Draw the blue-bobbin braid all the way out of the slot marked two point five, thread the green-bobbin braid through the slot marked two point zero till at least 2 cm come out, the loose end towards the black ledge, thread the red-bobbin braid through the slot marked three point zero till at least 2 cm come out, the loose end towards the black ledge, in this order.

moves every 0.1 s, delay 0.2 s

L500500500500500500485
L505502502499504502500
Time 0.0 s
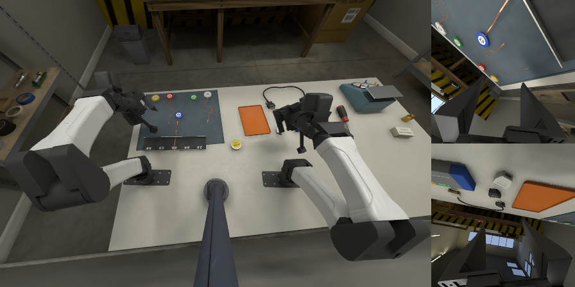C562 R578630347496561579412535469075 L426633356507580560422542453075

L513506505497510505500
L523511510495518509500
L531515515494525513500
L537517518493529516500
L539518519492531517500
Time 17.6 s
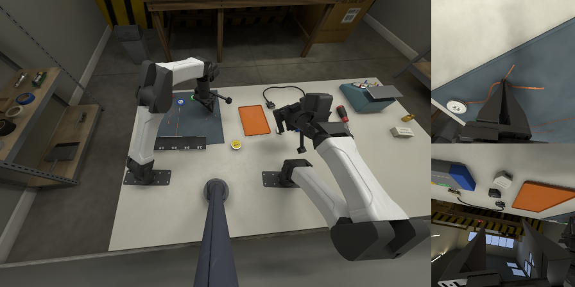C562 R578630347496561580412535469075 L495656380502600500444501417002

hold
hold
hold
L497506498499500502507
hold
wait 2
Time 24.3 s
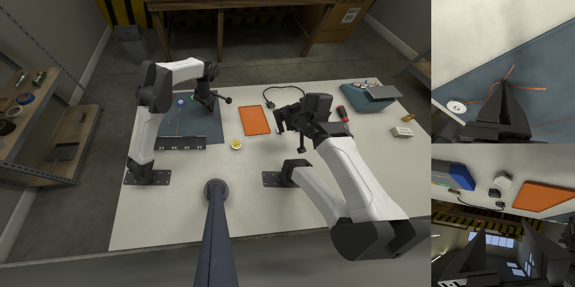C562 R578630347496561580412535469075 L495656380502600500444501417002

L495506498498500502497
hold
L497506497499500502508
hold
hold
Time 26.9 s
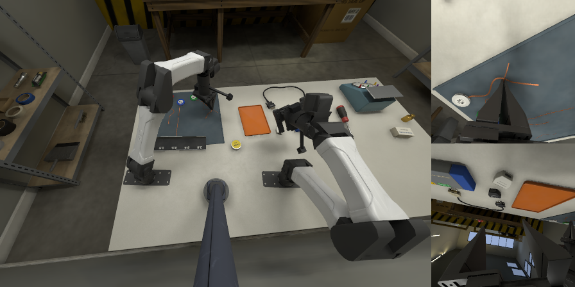C562 R578630347496561580412535469075 L496651380501600499444499417002

L500502499
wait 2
L500499499501504501500
L499496499503508502500
L499491500505513503500
L499486500507516504500
L497483497508518503500
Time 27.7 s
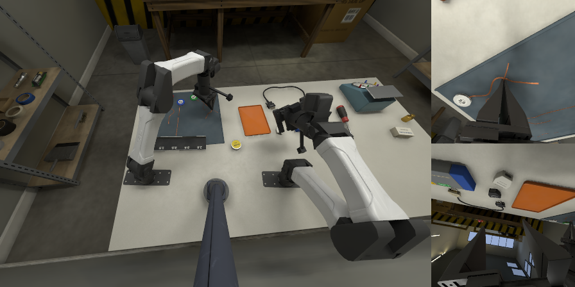C562 R578630347496561580412535469075 L495650380500600500441500420002

L495483492508519503500
L491488485508519503500
L489495480508519503500
L486500477508519504500
L486501477507518504500
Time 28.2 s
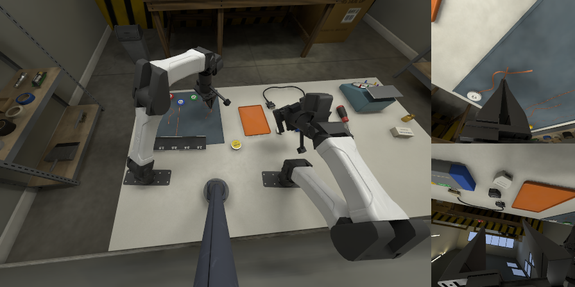C562 R578630347496560580412535469075 L493645377496599512421504439002

L486500477507518504500
L486499477508519504500
L486499478508519504500
L487499478508519503500
L487500478507519503500
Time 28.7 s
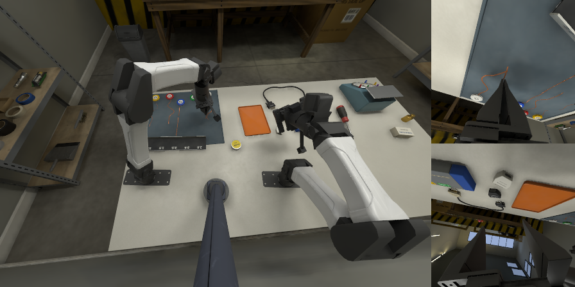C562 R578630347496561580412535469075 L487645366495597525406504466002

L488501477507518504500
L490502479506514503500
L493503481504509502500
L495503484502505501500
L498503487
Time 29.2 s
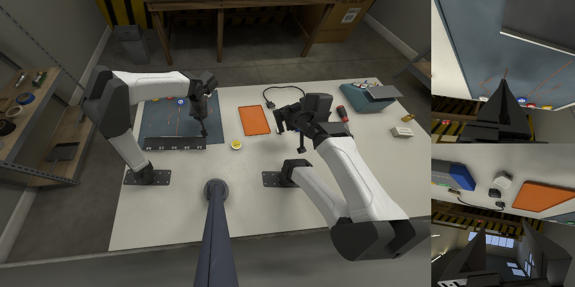C562 R578630347496561580412535469075 L481646356499593536400501494002

L499502490
L500501494
L500500497
hold
hold
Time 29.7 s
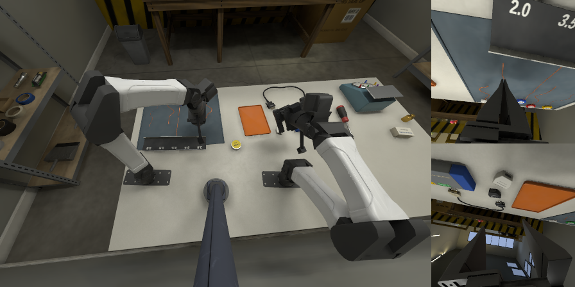C562 R578630347496561580412535469075 L480647351500593537400500499002

L500502506495496499512
L500504512489493498500
L501505514486492497500
L501505513487493497500
L500504509490495498500
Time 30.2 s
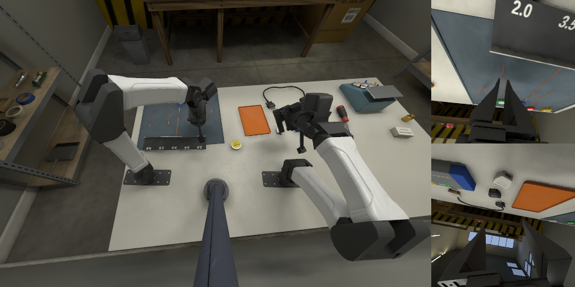C562 R578630347496561580412535469075 L480648352500595531400501495014

L500503507493496499500
hold
L500501502498499500500
hold
hold
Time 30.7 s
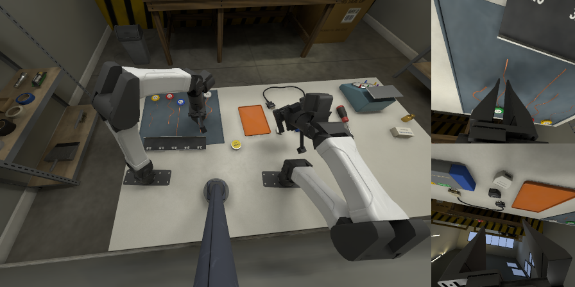C562 R578630347496561580412535469075 L480650356500599517401503487014

L500504502495500499500
L499509503490501498500
L499512503489502498500
L499512502491502499500
L500509501494501499500
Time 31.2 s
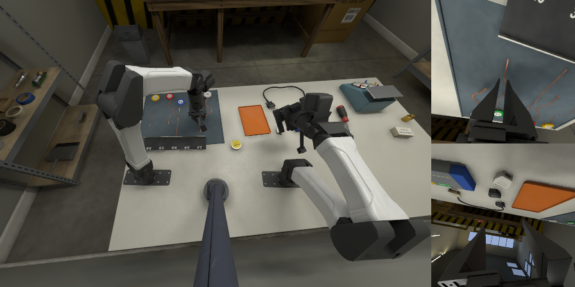C562 R578630347496561580412535469075 L480651357501599511401503488014

L500507501
hold
L500504501
hold
hold
